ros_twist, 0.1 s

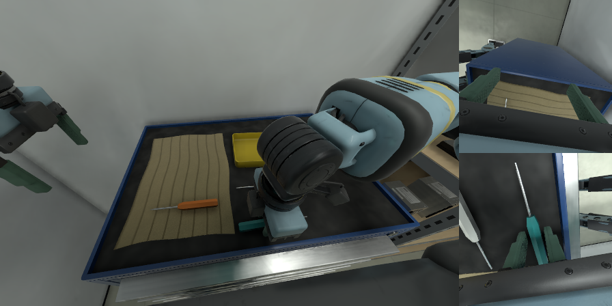R 306 -104 15, -1 0 -100, -100 -1 1, 29. L 433 288 131, 1 0 -100, 100 -2 1, 110. Base. Camera 193 -11 354, 69 -9 -72, -13 -99 0

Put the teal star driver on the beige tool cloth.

right_twist: {linear: {x: 0.000, y: 0.000, z: 0.000}, angular: {x: 0.00, y: 0.00, z: 0.00}}
right_gripper: {position: 0.000}
left_twist: {linear: {x: 0.000, y: 0.000, z: 0.000}, angular: {x: 0.00, y: 0.00, z: 0.00}}
left_gripper: {position: 0.110}
cmd_vel: {linear: {x: 0.000, y: 0.000}, angular: {z: 0.00}}
